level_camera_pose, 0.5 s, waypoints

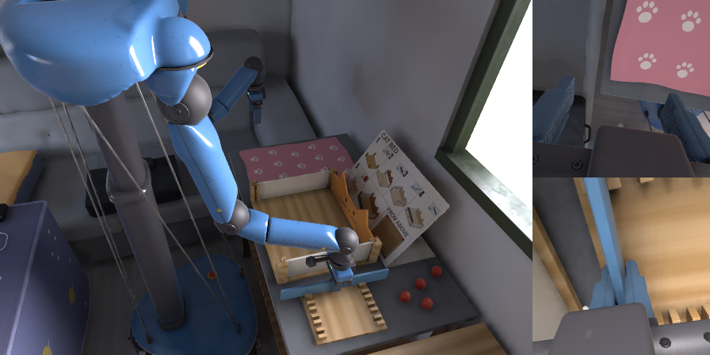R 217 1045 656, 0 100 0, 22 0 -98, 12. L -50 880 1392, 0 100 0, 26 0 -97, 94. Base. Camera 1082, 0 67 75, 100 0 0
R554761414500600500522500402012 L488720598500600500526500403094 B500500500

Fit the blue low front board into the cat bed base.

R550735418501600500511500401000
